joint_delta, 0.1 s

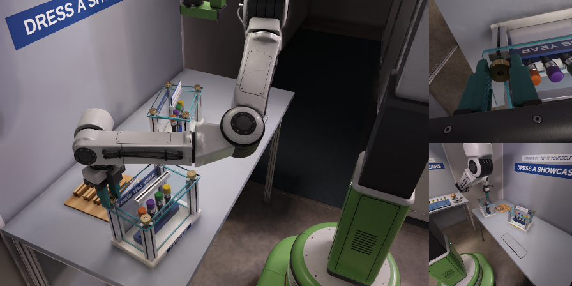R joints -108 61 83 83 -60 -93 -144, 569 449 187, 0 0 -100, -14 -99 0, 26. Torso joints 568. Base. Camera 37 965 906, 32 -72 -61, -91 -42 1

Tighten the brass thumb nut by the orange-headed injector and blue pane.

R500500500500500500500474 B500500500
